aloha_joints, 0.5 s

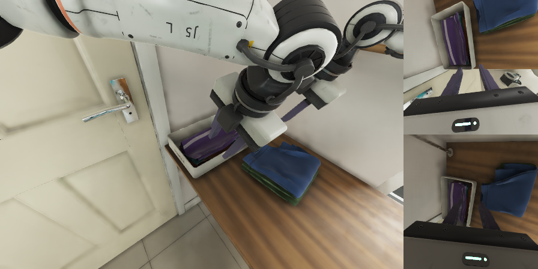R joints 119 52 -108 98 -72 70 -82, 537 -212 198, 29 27 -92, -76 -52 -40, 50. L joints 123 -3 -100 92 -78 89 37, 420 -48 198, 35 17 -92, -75 -54 -39, 50. Torso joints 273. Base. Head 0 42. Camera 153 -1 469, 74 0 -67, 0 -100 0
[2.149, -0.057, -1.739, 1.614, -1.354, 1.559, 0.644, 0.39, 2.078, 0.909, -1.879, 1.710, -1.260, 1.219, -1.423, 0.39, 0.273, 0.000, 0.000, 0.000, 0.000, 0.734]

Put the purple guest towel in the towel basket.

[2.172, -0.088, -1.723, 1.608, -1.341, 1.582, 0.668, 0.39, 2.099, 0.959, -1.868, 1.754, -1.260, 1.230, -1.422, 0.39, 0.273, 0.000, 0.000, 0.000, -0.002, 0.733]
